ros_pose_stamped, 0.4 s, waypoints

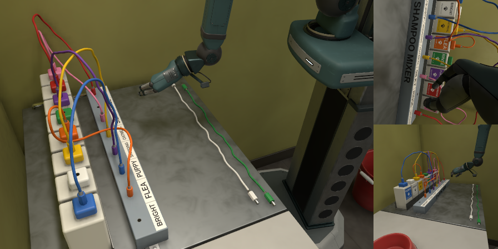R 617 -27 141, 58 -53 -62, 72 69 8, 14, tips 15 26 125, 15 68 126, 6 43 74. Base. Camera 636 862 726, -13 -76 -64, -99 16 1
pose: {position: {x: 0.6169, y: -0.0267, z: 0.1414}, orientation: {x: 0.367, y: 0.820, z: -0.137, w: 0.416}}
gripper: {position: 0.0142}
thumb: {thumb_x: 0.0153, thumb_y: 0.0263, thumb_z: 0.1248}
index: {index_x: 0.0153, index_y: 0.0677, index_z: 0.1257}
middle: {middle_x: 0.0064, middle_y: 0.0432, middle_z: 0.0739}
base: {forward: 0.0000, left: 0.0000, turn_left: 0.000}

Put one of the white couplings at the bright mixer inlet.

pose: {position: {x: 0.5235, y: 0.0680, z: 0.1371}, orientation: {x: 0.461, y: 0.854, z: -0.031, w: 0.239}}
gripper: {position: 0.0141}
thumb: {thumb_x: 0.0149, thumb_y: 0.0264, thumb_z: 0.1250}
index: {index_x: 0.0154, index_y: 0.0683, index_z: 0.1252}
middle: {middle_x: 0.0064, middle_y: 0.0433, middle_z: 0.0742}
base: {forward: -0.0002, left: 0.0000, turn_left: 0.000}
